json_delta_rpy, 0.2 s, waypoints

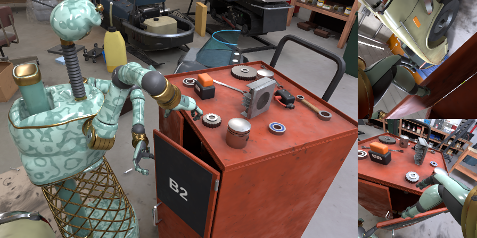R 295 -340 1059, 6 44 -89, 94 -33 -10, 72, tips 13 -4 105, 17 79 107, 3 83 106. L 218 -277 815, 40 -92 0, 92 40 0, 57, tips 13 -4 105, 18 -74 106, 4 -73 105. Camera -5 -885 1502, 38 71 -59, 89 -46 2

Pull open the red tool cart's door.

{"right": {"position": {"x": 44.8, "y": 30.7, "z": 10.3}, "rotation": {"roll": 1.5, "pitch": -2.5, "yaw": 4.5}, "thumb": {"thumb_x": 0.1, "thumb_y": 0.0, "thumb_z": 0.0}, "index": {"index_x": 0.9, "index_y": 4.2, "index_z": -1.6}, "middle": {"middle_x": 0.0, "middle_y": 0.1, "middle_z": 0.0}}, "left": {"position": {"x": -20.5, "y": -8.2, "z": -0.2}, "rotation": {"roll": 0.0, "pitch": 0.1, "yaw": -2.0}, "thumb": {"thumb_x": 0.0, "thumb_y": -0.4, "thumb_z": 0.0}, "index": {"index_x": 0.0, "index_y": -0.2, "index_z": 0.0}, "middle": {"middle_x": 0.0, "middle_y": 0.5, "middle_z": 0.0}}}
